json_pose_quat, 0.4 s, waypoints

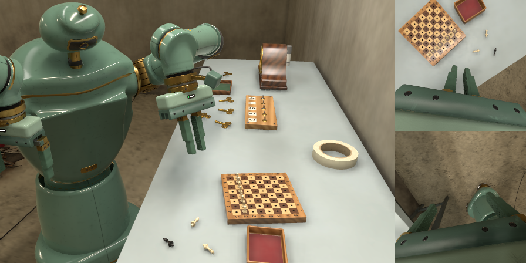R 486 -227 883, 0 0 -100, -77 -64 0, 110. L 695 76 930, 34 0 -94, -1 -100 0, 15. Camera 1190 -291 1283, -71 53 -46, 60 80 -1
{"right": {"position": [0.486, -0.227, 0.883], "rotation": [0.002, 0.906, -0.423, 0.000], "gripper": 0.110}, "left": {"position": [0.695, 0.076, 0.930], "rotation": [0.001, -0.985, 0.003, -0.173], "gripper": 0.015}}

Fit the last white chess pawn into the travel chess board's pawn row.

{"done": true}
